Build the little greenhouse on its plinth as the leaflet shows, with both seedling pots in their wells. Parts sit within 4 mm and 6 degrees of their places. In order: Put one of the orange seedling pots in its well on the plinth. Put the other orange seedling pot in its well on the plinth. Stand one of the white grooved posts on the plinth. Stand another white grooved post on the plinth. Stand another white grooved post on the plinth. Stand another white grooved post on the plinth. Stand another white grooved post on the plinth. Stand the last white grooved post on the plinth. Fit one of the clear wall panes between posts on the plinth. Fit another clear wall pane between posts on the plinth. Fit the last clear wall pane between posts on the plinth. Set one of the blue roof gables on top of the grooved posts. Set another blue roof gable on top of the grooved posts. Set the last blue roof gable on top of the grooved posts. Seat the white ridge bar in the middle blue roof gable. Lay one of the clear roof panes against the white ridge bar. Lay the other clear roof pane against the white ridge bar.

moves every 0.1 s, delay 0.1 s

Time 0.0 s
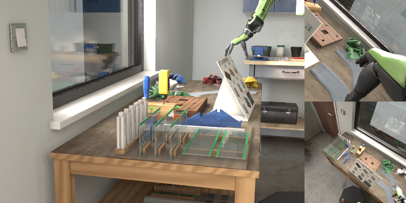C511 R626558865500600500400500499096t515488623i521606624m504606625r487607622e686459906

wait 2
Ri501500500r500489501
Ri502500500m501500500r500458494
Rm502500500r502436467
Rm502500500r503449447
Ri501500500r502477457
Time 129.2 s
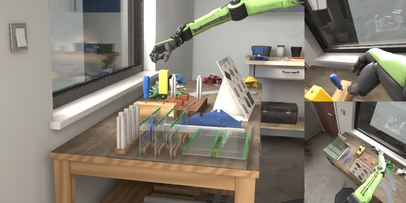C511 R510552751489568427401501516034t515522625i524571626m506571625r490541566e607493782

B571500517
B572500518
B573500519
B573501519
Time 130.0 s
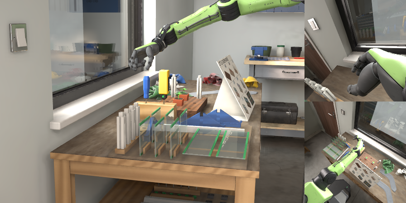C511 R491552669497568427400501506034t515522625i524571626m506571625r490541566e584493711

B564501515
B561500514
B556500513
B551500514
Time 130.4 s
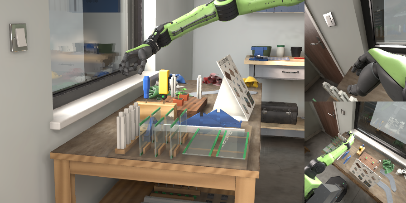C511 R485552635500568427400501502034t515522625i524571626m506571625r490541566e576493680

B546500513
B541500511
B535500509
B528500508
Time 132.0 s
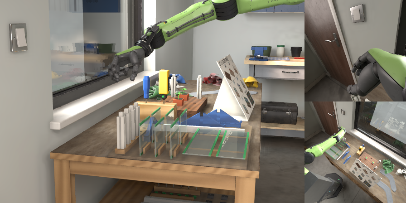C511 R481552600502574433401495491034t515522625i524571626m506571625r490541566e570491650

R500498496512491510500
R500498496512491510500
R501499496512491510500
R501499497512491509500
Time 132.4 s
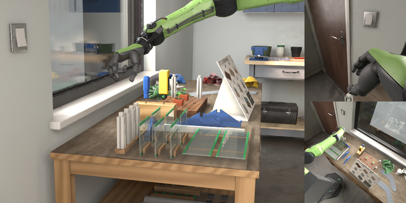C511 R481552599499584445404484478034t515522625i524571626m506571625r490541566e569489649

R500499496512490509500
R500499496512490509500
R500499496512490509500
R500499496512490510500
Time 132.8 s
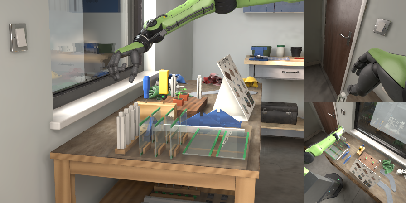C511 R481552598493592463412476459034t515522625i524571626m506571625r490541566e568485647

R501500497511490509500
R500499496511491509500
R500500496512491509500
R501500496512490509500
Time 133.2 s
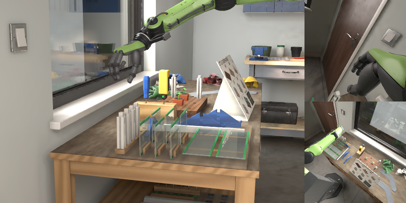C511 R480552597484596477423473442034t515522625i524571626m506571625r490541566e568482645

R500499496512490509500
R501500496512490509500
R501500496512490508500
R501500496512490508500
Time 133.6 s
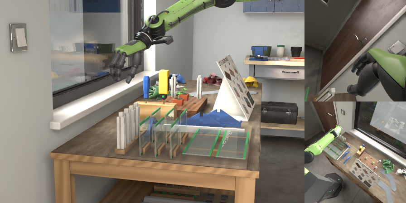C511 R480552596474596492436476427034t515522625i524571626m506571625r490541566e567479642

R501500495512490508500
R501500495512489509500
R501500496512489509500
R501501496511490508500
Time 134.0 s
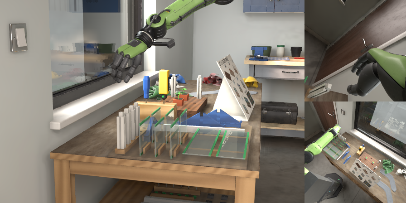C511 R480552595462592503452483414034t515522625i524571626m506571625r490541566e567477640

R501501495511490508500
R501501495512489508500
R501500495511490507500
R501500495510491506500
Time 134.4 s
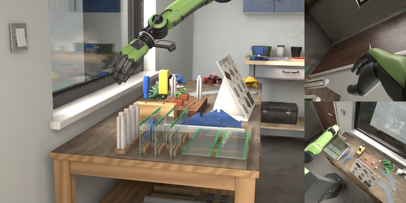C511 R480553593450586512467494406034t515522625i524571626m506571625r490541566e567475637

R501500497508493505500
R501500498505495503500
R501500499502498502500
hold
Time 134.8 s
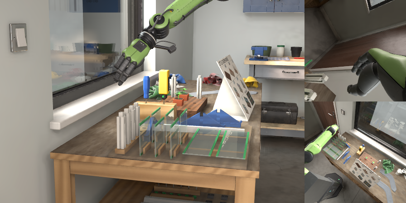C511 R480553592445582515475500403034t515522625i524571626m506571625r490541566e567474636

R500500500500500500500
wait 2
R500503500e500503500
R500509500e500509500
R500516500e500516500
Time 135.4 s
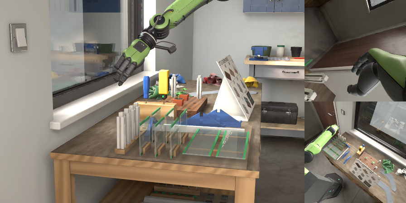C511 R480554592445582515475500403034t515522625i524571626m506571625r490541566e567476636

R500522500e500520500
R500526499e500523501
R500528499e500523501
R499526499e500523501
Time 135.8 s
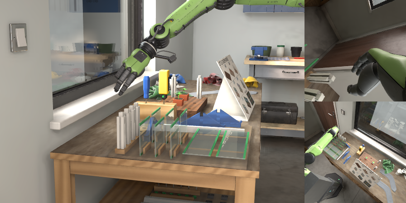C511 R480562592445582515474500403034t515522625i524571626m506571625r490541566e567483636

R498524500e500522500
R498524499e500522500
R498523499e500522500
R498523499e500522500
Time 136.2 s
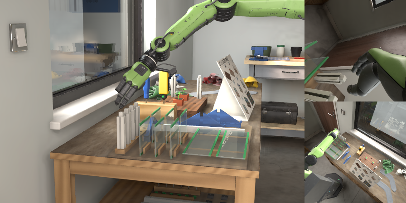C511 R480574592444582515474500403034t515522625i524571626m506571625r490541566e567496636

R498524499e500522500
R499524499e500522500
R498524499e500522500
R498521499e500521499
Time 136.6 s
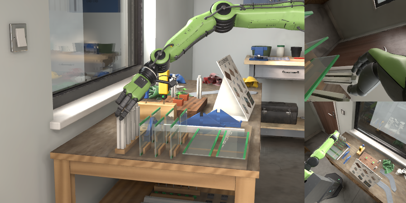C511 R480584592444582515474500403034t515522625i524571626m506571625r490541566e567506636

R498516499e500519498
R499508499e500511499
hold
hold
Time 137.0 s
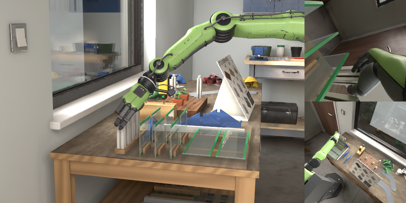C511 R479589592445582515475500403034t515522625i524571626m506571625r490541566e567511635

hold
hold
hold
Rt500506500i500494500m500495500
hold
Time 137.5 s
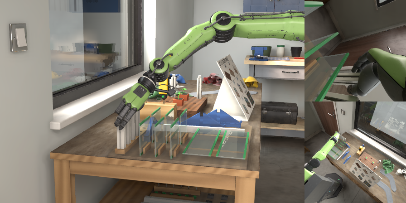C511 R480589592445582515475500403034t515522625i524571626m506571625r490541566e567511636

Rt500506500i500494500m500495500
Rt500505500i500494500m500495500
Rt500505500i500494500m500495500
Rt500500499i500499500m500495500
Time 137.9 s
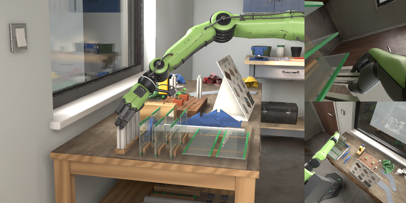C511 R480589592445582515475500403022t515528625i524564626m506565625r490541566e567511636

Rt500505498i500497499m500499499
Rt501510497i499496498m500498498r500500498
Rt501512497i499495498r500500497
hold
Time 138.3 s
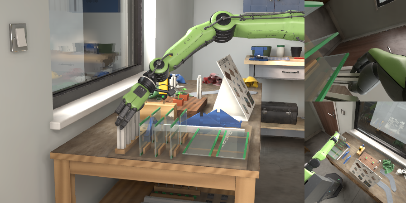C511 R480589592445582515475500403020t515529624i524563626m507564625r490541565e567511636

Rt501509498m500497499r500500497
Rr500500497
hold
R500499500r500500497
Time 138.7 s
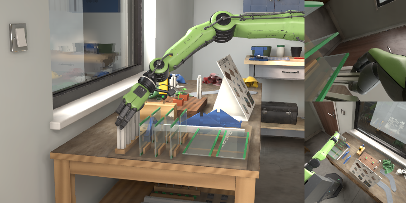C511 R480589592445582515475500403020t515529624i524564625m507564625r490541561e567511636

R500495500e500496500
R501490500e500490500
R501485500r500501498e500485500
R501481500e500482500
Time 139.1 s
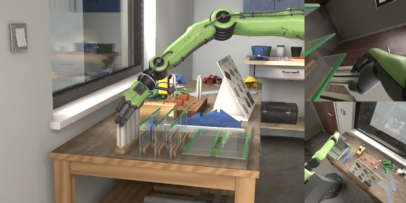C511 R480586592445582515475500403020t515529624i524564625m507564625r490541558e567507635

R501477500e500479499
R501473500r500501499e500477499
R501472501e500477499
R502473501e500477499
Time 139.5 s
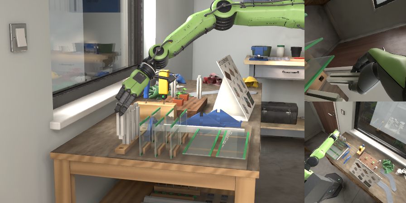C511 R479575592445582514475500403020t515529624i524564625m507564625r490542556e567498635

R502476501e500478500
R503476501e500478499
R503476501e500478499
R502475501e500477499
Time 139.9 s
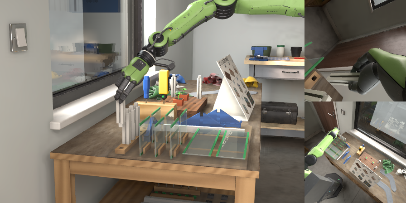C511 R479565592445582514475500403020t515529624i524564625m507564625r490543556e567488635

R502475501e500478499
R503476500e500478500
R503476500e500478500
R502475501e500477499
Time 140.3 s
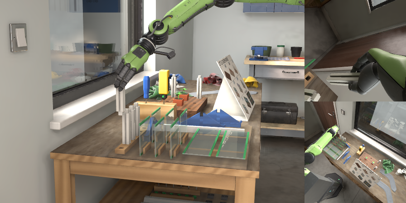C511 R479555592445582514475500403020t515529624i524564625m507564625r490543556e567478635

R502475501e500478499
R502475501e500477499
R503475501e500478500
R503475501e500478500
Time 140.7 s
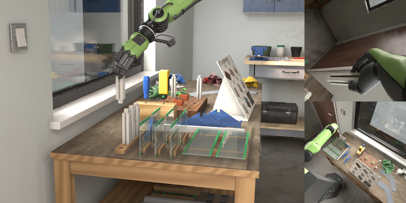C511 R479545592445582514475500403020t515529624i524564625m507564625r490543556e567468635

R503476501e500478500
R503475501e500477499
R502475500e500477499
R502477500e500478500
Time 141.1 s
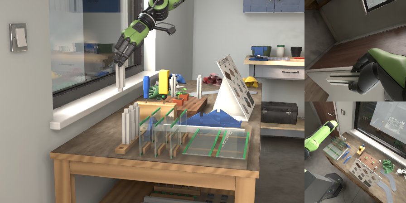C511 R479535592445582514475500403020t515529624i524564625m507564625r490543556e567458635

R503483501e500479501
R502488501e500485501
R501493500e500492500
hold
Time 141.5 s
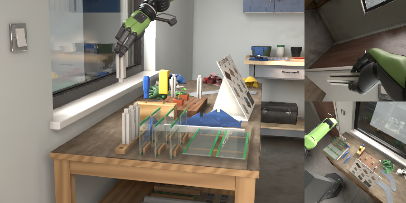C511 R480530592445582515475500403020t515529624i524564625m507564625r490543556e567451636

hold
hold
hold
hold
B498500500
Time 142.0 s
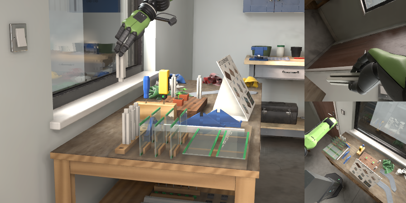C511 R480530592445582515475500403020t515529624i524564625m507564625r490543556e567451636

B490500500
B478500500
B465500500
B455500500
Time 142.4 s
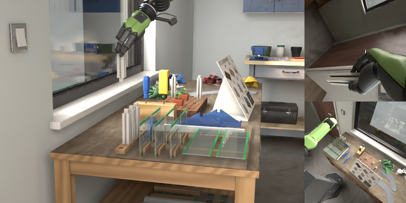C511 R481530597445582515475501403020t515529624i524564625m507564625r490543556e568451644

B446500499
B440500499
B436500499
B435500500
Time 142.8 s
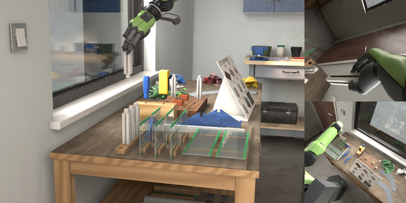C511 R485529622445582515474500403020t515529624i524564625m507564625r490543556e573451669

B437500500
B441500500
B448500499
B456500499
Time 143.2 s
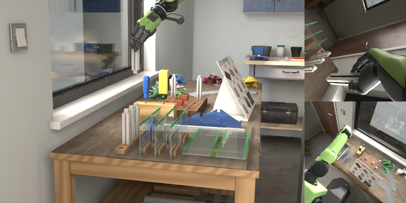C511 R490529648445582515474500403020t515529624i524564625m507564625r490543556e578451694

B467500500
B479500500
B491500500
B493500498
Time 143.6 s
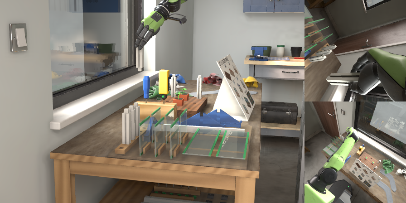C511 R493529662445582514474500403020t515529624i524564625m507564625r490543556e580451704

B484500494
B470500489
B458501485
B449501481
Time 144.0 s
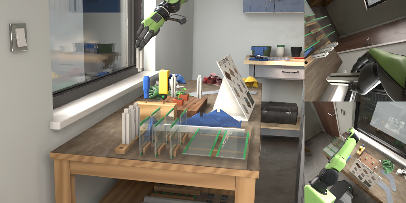C511 R493530672445582517472501404020t515529624i524564625m507564625r490543556e582451718

B441501480
R501499501 B437501479
B435501477
R500499500 B436501477
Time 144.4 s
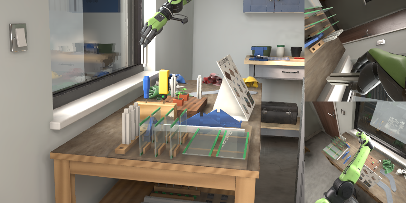C511 R497530707446582519467500406020t515529624i524564625m507564625r490543556e587451744

B440501478
B445501480
B454501484
R500500495 B464501488
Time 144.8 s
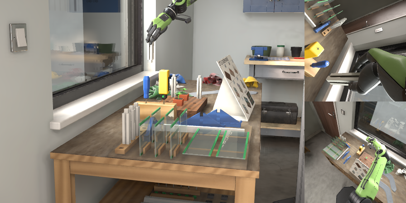C511 R504529752447582522460500408020t515529624i524564625m507564625r490543556e597451783

B477500493
B489500498
hold
hold
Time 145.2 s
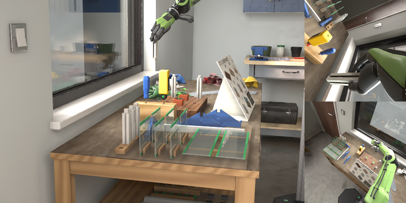C511 R507529763448582523459500409020t515529624i524564625m507564625r490543556e599451791

hold
hold
hold
R504502502502496499500
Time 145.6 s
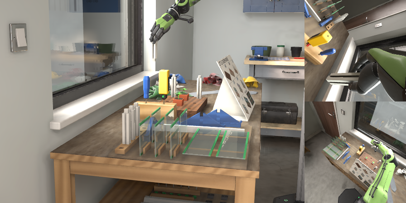C511 R506529762448582524459500409020t515529624i524564625m507564625r490543556e599451791

R508506501504491497500
R511508502506487496500m499496499r500501499
R513508503507485496500
R515508505506484496500
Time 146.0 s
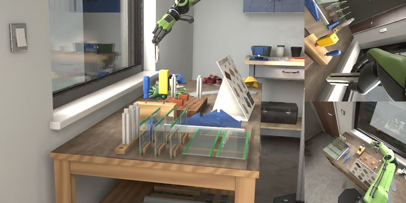C511 R510532763448583522473508404020t515529624i524564625m506564625r490543556e600452792

R516508505506484495500
R516507505505483496500
R515506504505483496500
R516505504504483496500
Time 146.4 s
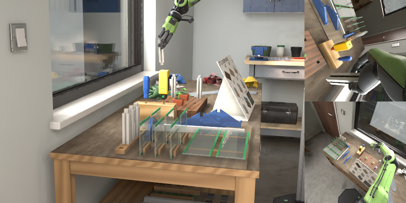C511 R516536765448584515498517401020t515529624i524564625m506564625r490543555e600453793

R516504504504483496500
R517504505503483497500
R517503505502483497500
R517502505501483497500
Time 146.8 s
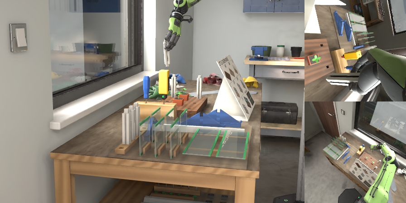C511 R523538766450586507524521405020t515529624i524564625m506564625r490544555e600454794

R517501505501483497500
R518501505500483497500
R519500505500482497500
R518499505499483497500
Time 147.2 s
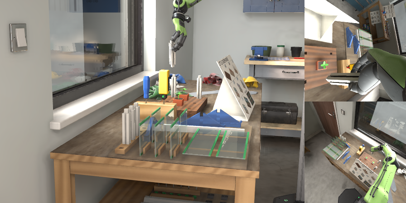C511 R530539768453588494548520415020t515529624i524564625m506564625r490544555e601455795

R518498505498483497500
R518497505497483498500
R518496505497483498500
R519496505496483498500
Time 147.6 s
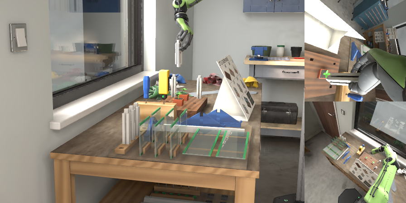C511 R538538770459589480569516430020t515529624i524564625m506564625r490544555e601456796

R519495506495484497500
R519494506495484497500
R518493506495484498500
R518492506494484498500
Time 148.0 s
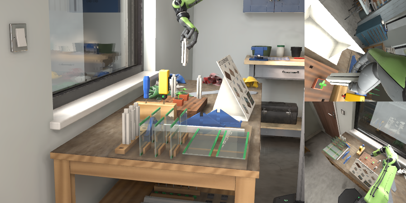C511 R546536772469588465585509448020t515529624i524564625m506564625r490544555e601457798

R518491506493485498500t500508498
R518491505492486498500
R516491505493487498500
R512493504495490499500
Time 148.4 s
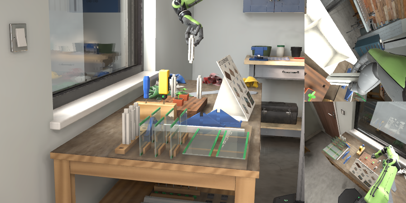C511 R554532774481584450594502467020t515529624i524564625m506564625r490544555e602458799

R509495503496494499500
R505497501498497499500
hold
hold
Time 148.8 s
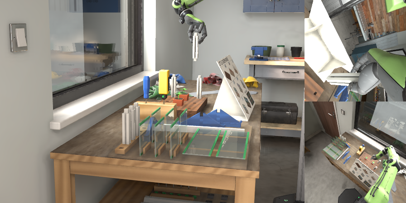C511 R557530775486582444597499475020t515529624i524564625m506564625r490544555e602458799

hold
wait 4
R501501500
R501505500e500505500
R500510500e500511500
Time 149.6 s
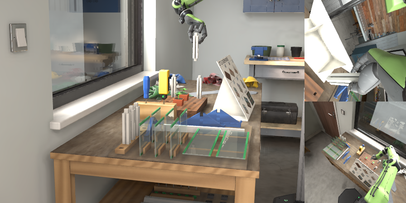C511 R557531775486582445597499475020t515529624i524564625m506564625r490544555e602458799

R500515500e500517500
R500520500e500520500
R500524500e500522501
R500526500e500523501
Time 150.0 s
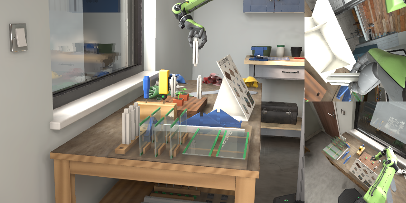C511 R557540775486582445597499475020t515529624i524564625m506564625r490544555e602467799

R500525500e500523501
R500524500e500522501
R499523500e500522500
R499523500e500522500
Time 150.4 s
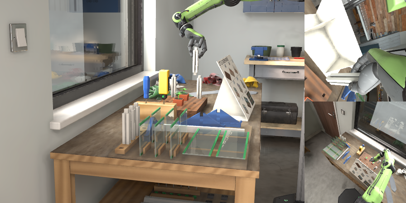C511 R557550775486582445597500475020t515529624i524564625m506564625r490544555e602477800

R499523499e500522500
R500522499e500522500
R500522500e500522500
R499523500e500522501
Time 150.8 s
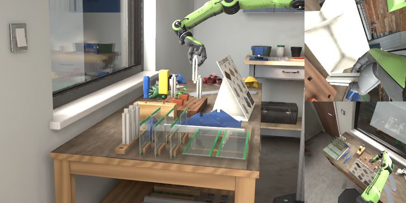C511 R557559774486582445597500475020t515529624i524564625m506564625r490544555e602484799

R499524500e500523501
R500522500e500522500
R500522500e500522500
R499523500e500522500
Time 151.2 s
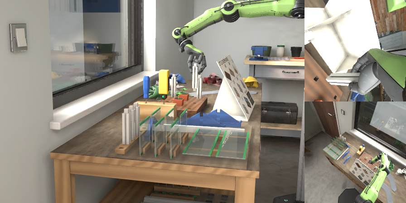C511 R557570775486582445597500475020t515529624i524564625m506564625r490544555e602497799

R499523500e500522501
R500522500e500522500
R500519500e500522500
R500514500e500519499
